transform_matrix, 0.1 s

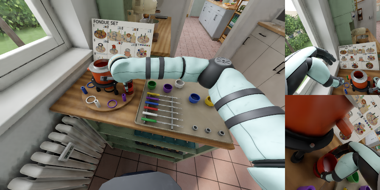R 574 19 61, 0 0 -100, 98 -21 0, 44, tips 13 11 104, 18 69 106, 4 68 105. L 396 226 486, 36 -42 -83, -92 -33 -23, 45, tips 12 -10 104, 20 -67 105, 6 -68 105. Base. Head -6 36. Camera 199 -8 424, 64 -9 -76, -11 -99 3
right matrix: 0.207 0.978 -0.004 0.574 0.978 -0.207 -0.002 0.019 -0.003 -0.004 -1.000 0.061; gripper: 0.044; thumb: 0.013 0.011 0.104; index: 0.018 0.069 0.106; middle: 0.004 0.068 0.105
left matrix: 0.177 -0.917 0.358 0.396 -0.847 -0.327 -0.418 0.226 0.501 -0.229 -0.835 0.486; gripper: 0.045; thumb: 0.012 -0.010 0.104; index: 0.020 -0.067 0.105; middle: 0.006 -0.068 0.105
base: 0.000 0.000 0.000
head: -0.111 0.634

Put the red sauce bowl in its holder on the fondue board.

right matrix: 0.207 0.978 0.005 0.572 0.978 -0.207 0.013 0.017 0.014 0.002 -1.000 0.055; gripper: 0.030; thumb: 0.014 0.030 0.101; index: 0.017 0.057 0.104; middle: 0.004 0.061 0.104
left matrix: 0.177 -0.917 0.358 0.396 -0.848 -0.327 -0.417 0.226 0.500 -0.230 -0.835 0.486
